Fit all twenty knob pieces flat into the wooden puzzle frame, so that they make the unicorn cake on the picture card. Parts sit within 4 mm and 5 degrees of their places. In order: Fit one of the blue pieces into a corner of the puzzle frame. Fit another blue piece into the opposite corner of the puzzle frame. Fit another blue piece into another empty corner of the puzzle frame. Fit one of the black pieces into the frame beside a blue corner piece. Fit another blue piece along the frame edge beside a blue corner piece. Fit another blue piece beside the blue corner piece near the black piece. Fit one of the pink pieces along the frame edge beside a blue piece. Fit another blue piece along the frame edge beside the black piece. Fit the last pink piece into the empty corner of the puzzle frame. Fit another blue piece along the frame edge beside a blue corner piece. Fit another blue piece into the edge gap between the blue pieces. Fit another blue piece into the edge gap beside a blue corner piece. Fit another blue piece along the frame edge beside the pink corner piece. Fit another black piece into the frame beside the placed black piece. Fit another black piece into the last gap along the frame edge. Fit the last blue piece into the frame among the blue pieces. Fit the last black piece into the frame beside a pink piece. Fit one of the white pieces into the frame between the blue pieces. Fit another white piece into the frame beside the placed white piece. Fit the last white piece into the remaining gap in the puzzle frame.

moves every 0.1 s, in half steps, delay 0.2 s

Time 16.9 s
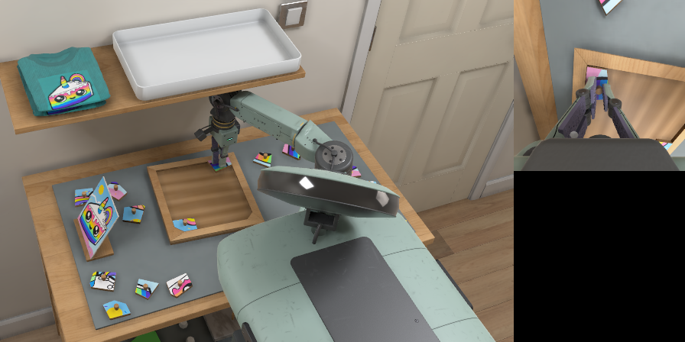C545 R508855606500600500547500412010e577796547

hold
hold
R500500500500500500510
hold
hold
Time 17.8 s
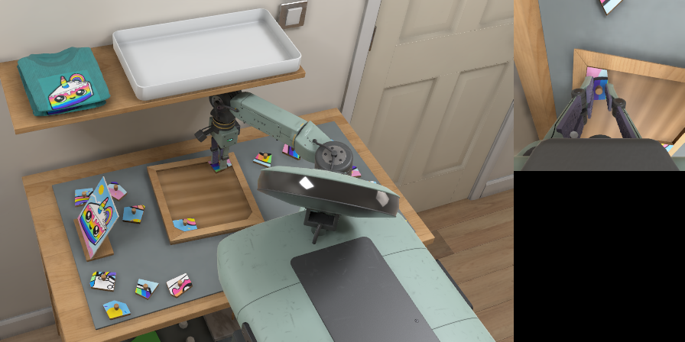C545 R508856606500600500547500412020e577796548

R500468500
R496460491500500500540
R488470476500498500500
R476484448
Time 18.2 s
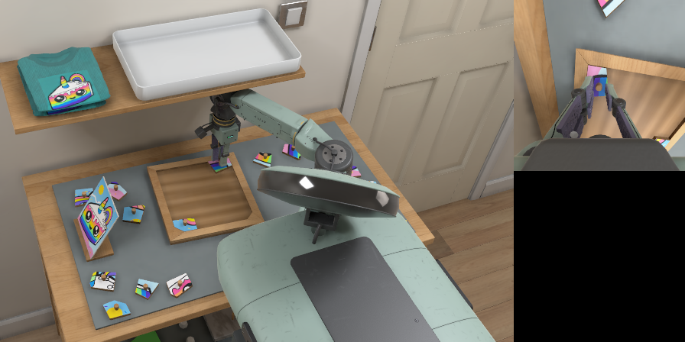C545 R508852606500600500547500412020e577795547

R460496415500496500500
R450500393500494500500
R446500384498494501500
R446500381498494501500
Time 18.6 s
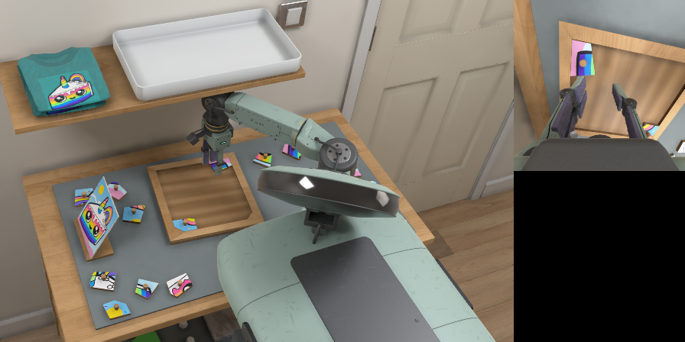C545 R502849592500600501549501413049e579791545

R445500382498494501500e487490502
R442500379498494501500e476506512
R446500384497496500500e469508515
R444502381497494500500e459496514
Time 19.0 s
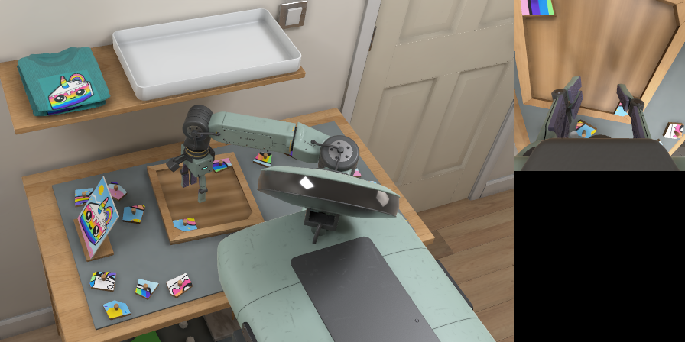C545 R490849567500600501553501415060e579788544

R445500382498494501500e449486511
R445500382498494501500e441506520
R446500384498494501500e428520523
R444500381498494501500e414506516
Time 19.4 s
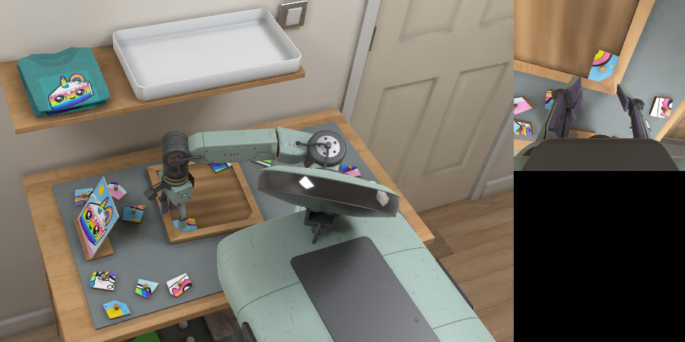C545 R478849541500600501557501418060e570787547

R444500385500496500500
R444500381500494500500e394502508
R446500384497494500500e387518506
R445500387497494500500e385506493
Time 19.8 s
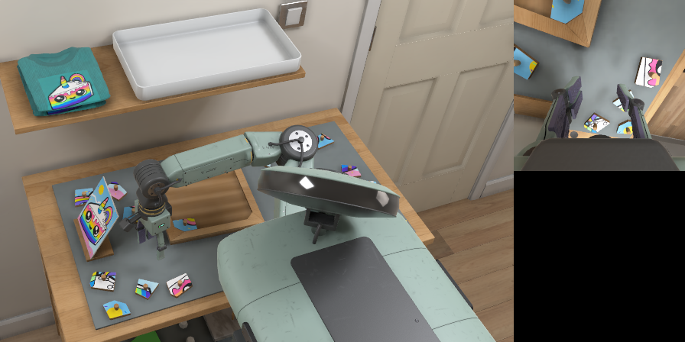C545 R466849516500600501560501420060e552787550

R445500382498494501500
R450502393
R458506412498496501500e405514476
R470512440e430534488
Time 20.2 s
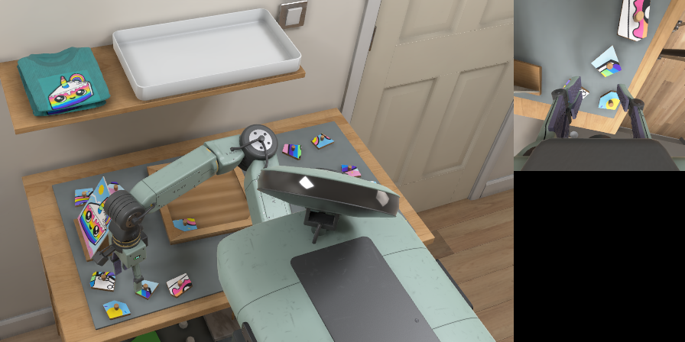C545 R454849491500600501563500423060e527787549

R487520470e462532495
R496518491e490514500
R499508498e501504502
R500502500
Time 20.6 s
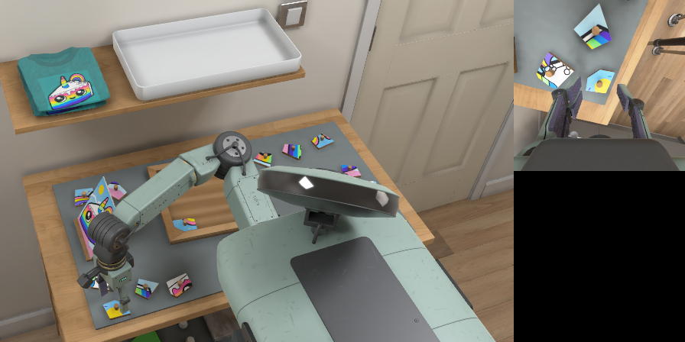C545 R449852480500600500564500424060e512791545

hold
hold
hold
R500514500500500500464
R499528498
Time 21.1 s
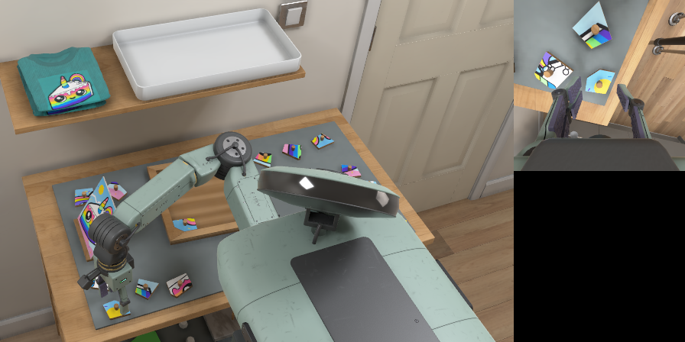C545 R449853480500600500564500424060e512792545

R499530498
R500524500500500500460
R502514499500500500460
R500504500500500500466
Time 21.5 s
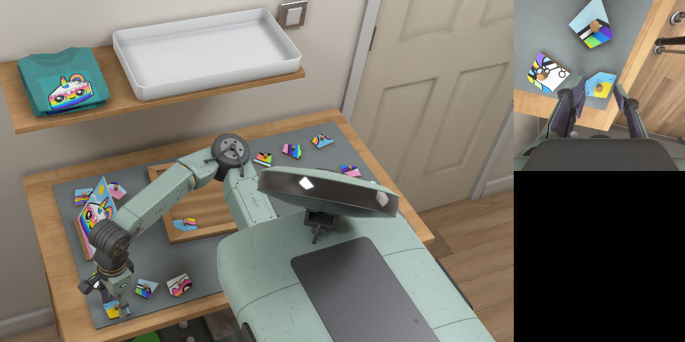C545 R449858480500600500564500424045e511794545

hold
hold
hold
hold
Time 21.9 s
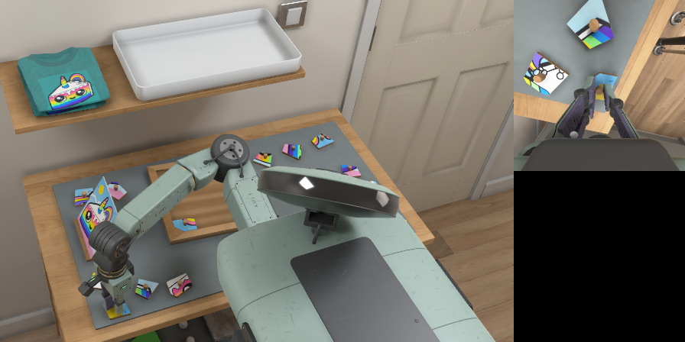C545 R449859480500600500564500424010e511794546

hold
R500496500
R500480500500500500504
R502464503
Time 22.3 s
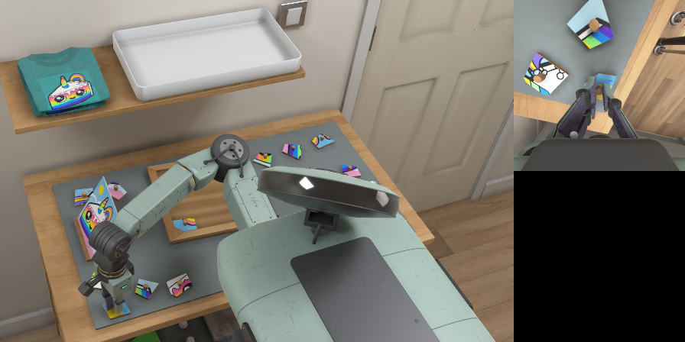C545 R449859480500600500564500424010e511794546

R515456514500510500500
R530456533500522500500
R555472561500536500500
R577490583500550500500
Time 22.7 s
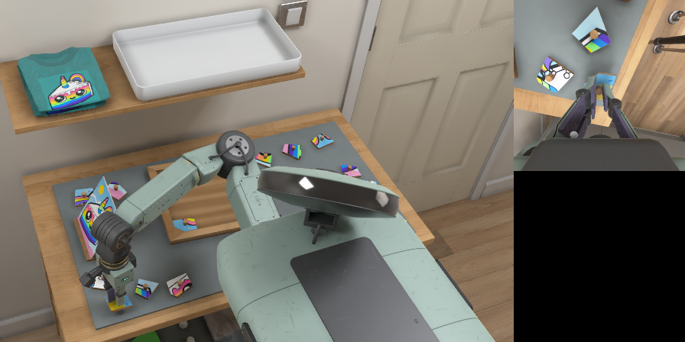C545 R451851482500600500561500420010e514791546

R587500593500558500500
R588502595500558497500
R587502593500558497500e638510501
R586500596500558497500
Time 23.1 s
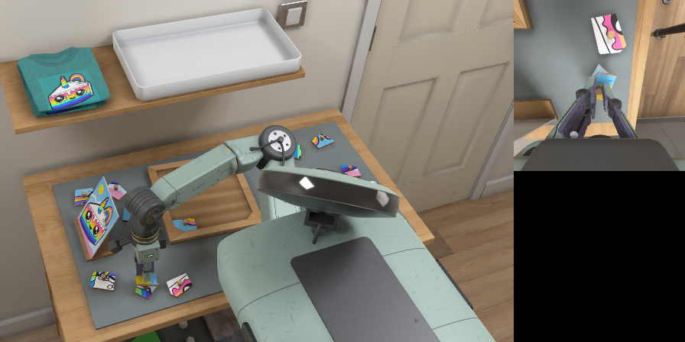C545 R468849500499600500527500404010e539789551

R588500597500560500500
R589502596500560500500
R588500595502558499500
R586500596500558497500
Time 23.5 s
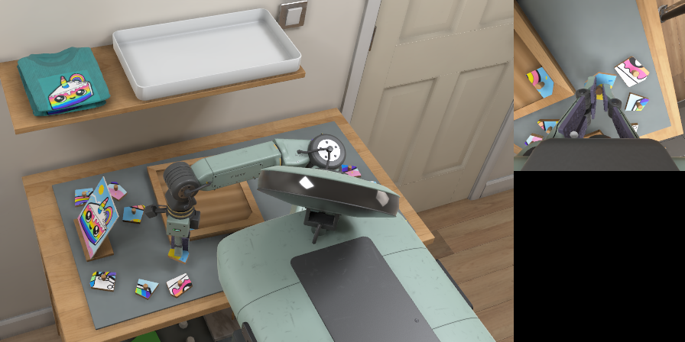C545 R487849520499600500483499401010e570791549

R588500597500560497500
R586500596502558499500
R584500592502556499500
R583500591502556499500
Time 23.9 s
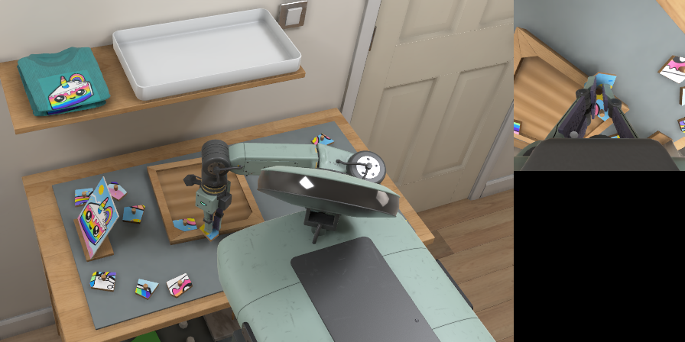C545 R506849541499600500443499418010e594793538

R568504577502546499500
R553508558502534499500
R530516535502520499500
R512520514500510500500
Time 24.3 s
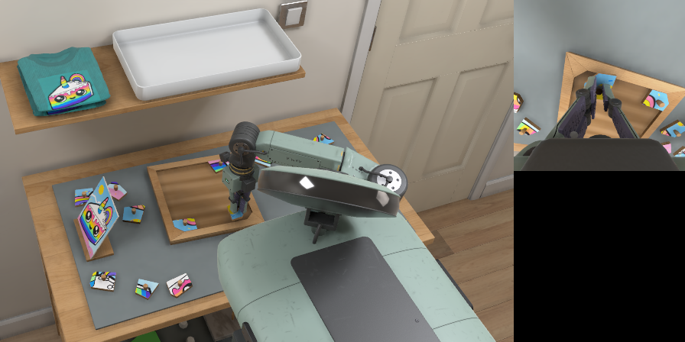C545 R522849558499600500417500445010e607794528

R502514503
hold
hold
hold
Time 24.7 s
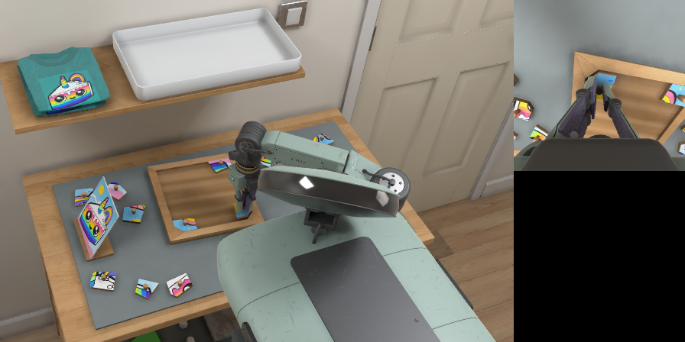C545 R525853561500600500413500451010e609795527

R497502500500502500500
R498504501500506500500
R498508501500508500500
R500508500
R502508499e501510502
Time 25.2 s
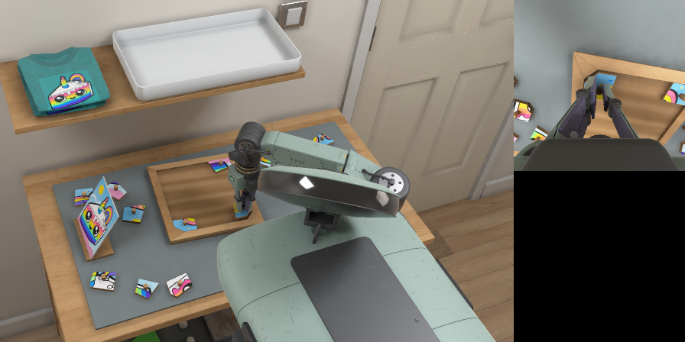C545 R525853562500600500412500453010e608795527

R503508498
R503508498
R502508499
hold
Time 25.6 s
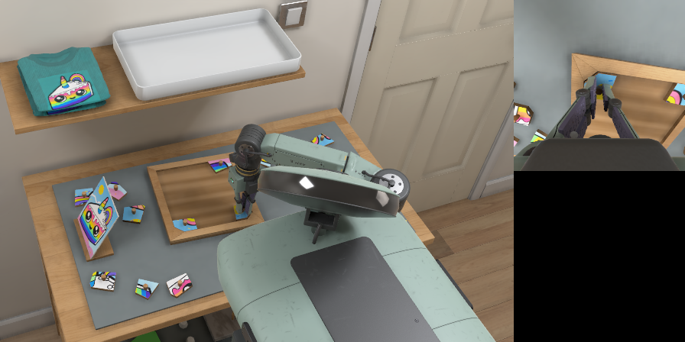C545 R525855561500600500411500454010e609797527

R500502500
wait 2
R500500500500500500510
R500496500
R500478500
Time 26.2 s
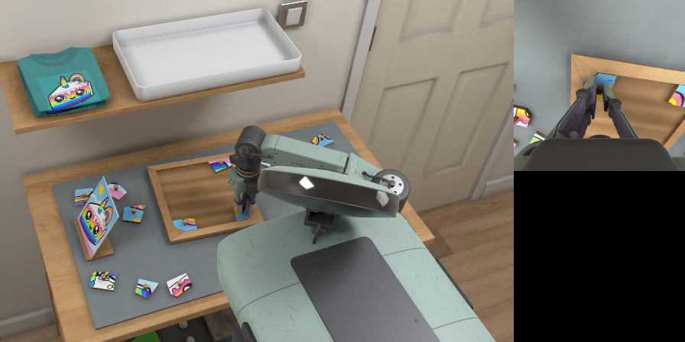C545 R525856561500600500411500455010e609797527

R501460502499500498540
R505464514500502500540
R510480535500506500537
R519494565500510500500
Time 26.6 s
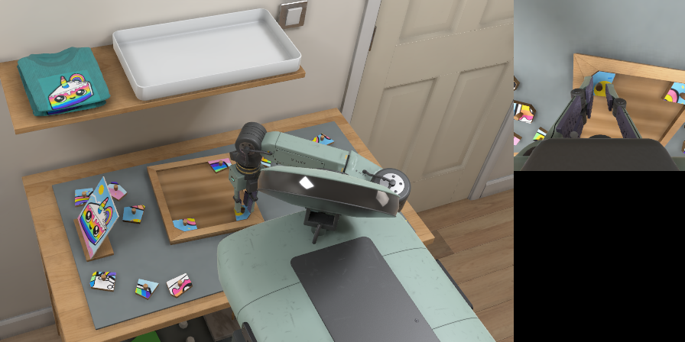C545 R525852561500600500411500455024e609795526

R525498592500514500500
R530500609500516500500
R531500615502518499500
R533502616502518499500
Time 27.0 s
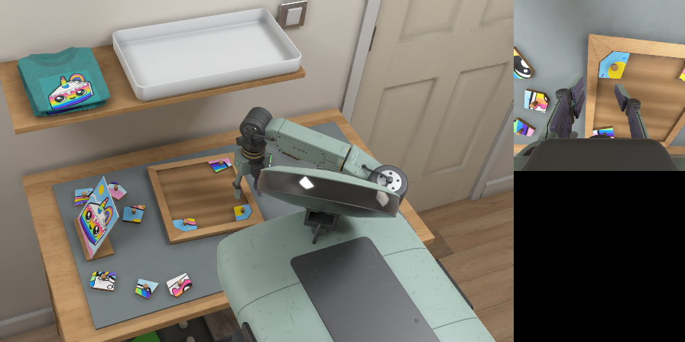C545 R529849574500600500408500461057e607794528

R533500616502518499500
R531500615502518499500
R530502606503516500500
R526504589504512499500
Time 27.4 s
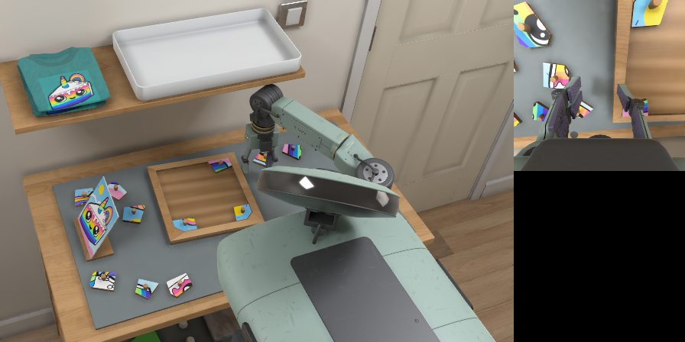C545 R536849599500600499404500474061e599796535

R519510569503510498500
R509516538
R504520517
R501514504
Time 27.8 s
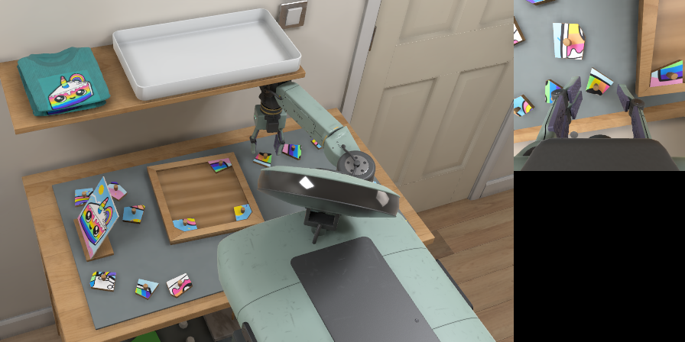C545 R541850618500600499401500483060e589798542

hold
hold
hold
R500514500501502502464
